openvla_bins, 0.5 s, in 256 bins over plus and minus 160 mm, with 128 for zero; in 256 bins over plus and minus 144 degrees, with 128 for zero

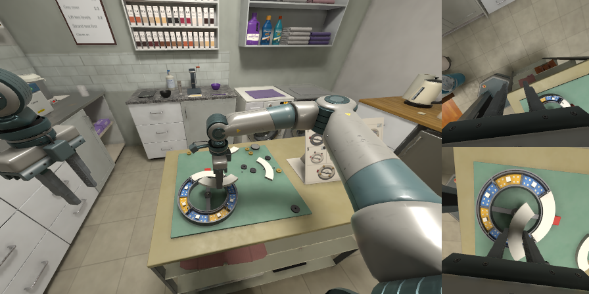R -9 144 617, 0 80 61, -12 -60 79, 39. L -370 118 393, 0 80 60, 9 -59 80, 44. Base. Camera 1420, 0 -80 -60

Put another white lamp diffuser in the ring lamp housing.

105 174 71 128 129 129 69 128 128 128 128 128 128 87 128 128 128
